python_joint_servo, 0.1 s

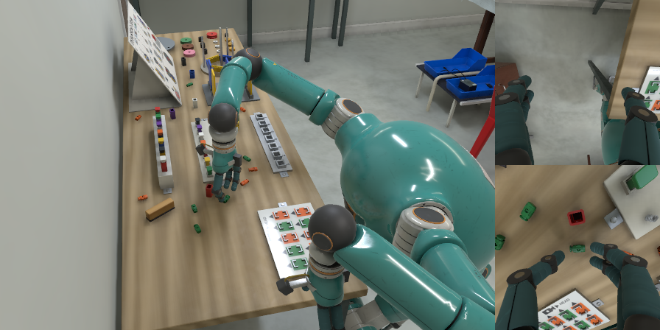R joints 147 66 -89 109 -67 88 18, 486 -112 836, 0 0 -100, -58 -81 0, 36, tips 0 -28 146, 12 26 147, -12 26 146. L joints 135 110 -64 119 -60 111 -44, 388 361 915, -1 0 -100, 0 -100 0, 126, tips 0 75 145, 12 -74 147, -12 -74 147. Torso joints 230. Base. Camera 608 800 1640, -16 -77 -61, -98 20 0
right.servo_j([2.566, 1.152, -1.560, 1.898, -1.168, 1.535, 0.313])
right.gripper.move(0.036)
right.move_thumb(0.000, -0.028, 0.146)
right.move_index(0.012, 0.026, 0.147)
right.move_middle(-0.012, 0.026, 0.146)
left.servo_j([2.355, 1.924, -1.123, 2.070, -1.055, 1.946, -0.772])
left.gripper.move(0.126)
left.move_thumb(0.000, 0.075, 0.145)
left.move_index(0.012, -0.074, 0.147)
left.move_middle(-0.012, -0.074, 0.147)
torso.move(0.230)
base.move(0.000, 0.000, 0.000)

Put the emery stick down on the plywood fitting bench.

right.servo_j([2.542, 1.155, -1.569, 1.917, -1.188, 1.515, 0.331])
right.gripper.move(0.026)
right.move_thumb(0.000, -0.022, 0.145)
right.move_index(0.012, 0.020, 0.146)
right.move_middle(-0.012, 0.021, 0.146)
